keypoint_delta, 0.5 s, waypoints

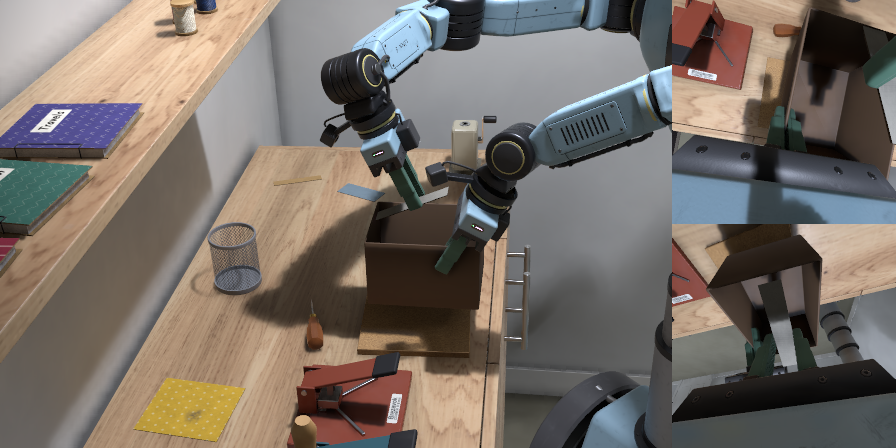R 72 680 1242, 39 92 -7, 19 0 98, 25. L 109 751 1162, -47 88 8, 19 1 98, 2. Camera 893, -3 50 86, 100 7 0

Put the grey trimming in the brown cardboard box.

R505542499501500504499499495 L500500500500500496502500505
